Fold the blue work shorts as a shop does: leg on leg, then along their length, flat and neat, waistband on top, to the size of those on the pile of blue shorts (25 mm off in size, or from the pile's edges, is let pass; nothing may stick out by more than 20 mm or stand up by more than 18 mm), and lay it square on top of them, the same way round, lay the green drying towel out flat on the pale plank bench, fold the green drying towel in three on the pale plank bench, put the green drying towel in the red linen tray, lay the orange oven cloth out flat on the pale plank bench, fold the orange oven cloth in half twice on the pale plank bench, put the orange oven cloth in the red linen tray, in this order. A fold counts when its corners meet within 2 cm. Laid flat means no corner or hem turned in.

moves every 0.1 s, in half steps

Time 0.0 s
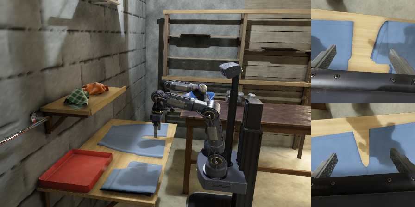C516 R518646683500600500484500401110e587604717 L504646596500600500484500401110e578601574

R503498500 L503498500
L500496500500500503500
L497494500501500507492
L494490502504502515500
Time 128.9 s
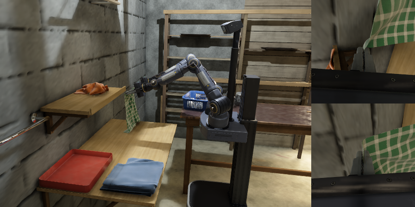C516 R454610756407534515534594494002e574552772 L445609700407534516534594495002e570552686

R563566489498500481500 L561566490498500484500e518494506
R563568489498500481500 L563568489499500483500e514494502
R563566489498500484500 L563566489498500481500
R563566489498500484500 L563566489496500482500
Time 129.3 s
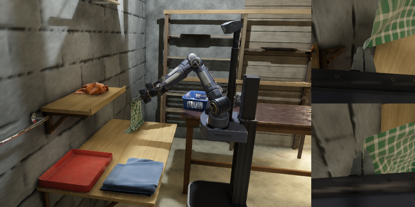C516 R467623754412546514545589493002e577551773 L457623697412545515545589493002e574551687

R563568489498500484500 L563566489496500482500
R563566489496500482500 L563566489498500484500
R564564487496500482500 L564564487498500484500
R565564489498500481500 L567566488496500482500
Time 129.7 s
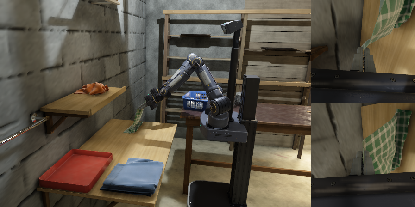C516 R479637752418555513555583491002e577552775 L470637695418555514555583491002e576551688

R567564488498500481500 L567564488498500481500
R565564489498500481500 L565564489498500481500
R567562488498500484500 L564562487496500482500
R568564489496500482500 L568564486496500482500
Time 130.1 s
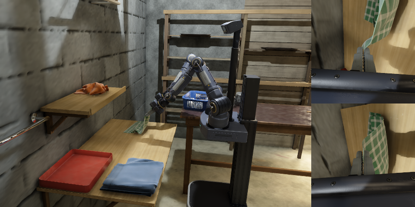C516 R494652749426567512566575489002e576553776 L485652693426567512566575489002e576551689

R570562488498500481500 L570562488498500481500e499510511
R567562488498500481500 L570560488498500481500e496510511
R568560486499500483500 L570560488496500482500e493512511
R564556490498500484500 L564556487498500484500e491512507
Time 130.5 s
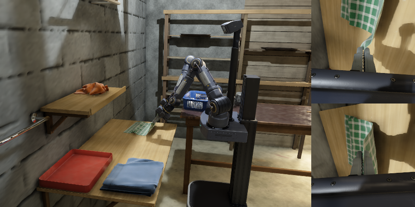C516 R506664747434574511573567488002e573557777 L497663691434574511573567488002e576553692

R555546489497500487500 L554546488499500486500
R545536492498500488500 L544536491498500488500
R531522494499500493500 L529524495499500493500
R518512496499500496500 L518514496499500496500
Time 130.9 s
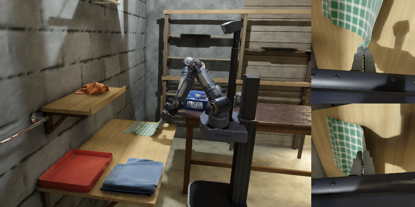C516 R517673746441580510579560487002e570560778 L508673689441580510579560487002e575555693

hold
hold
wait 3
R500498500 L500498500
hold
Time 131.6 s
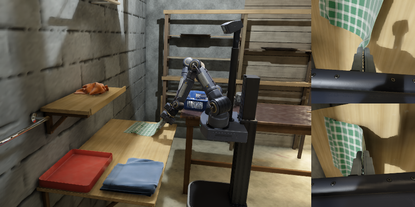C516 R518674745442581509580559487002e570560778 L508674689442581510580559487002e574555693

hold
L502498499
hold
R500498497 L499496498
R493490501501500502500 L493490498501500502500
R484480502501500504500 L483478498501500504500
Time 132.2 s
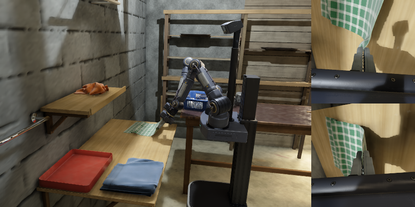C516 R516672746441580510579560487002e570560778 L507672689441580510579560487002e574555693

R472464507501500507500 L470464498502500509500
R462452510502500512500 L462452500502500512500
R453440512503500513500 L452442500503500513500
R447432514502500516500 L446434500502500516500
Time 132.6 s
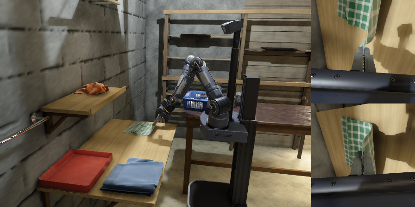C516 R509664748436576510575565488002e575556777 L500664689436576511575565487002e576551689

R446428515502500516500 L443428499502500516500
R447426514502500516500 L444426501502500516500
R449424513504500518500 L447426501502500516500
R450424511504500518500 L448426503504500518500
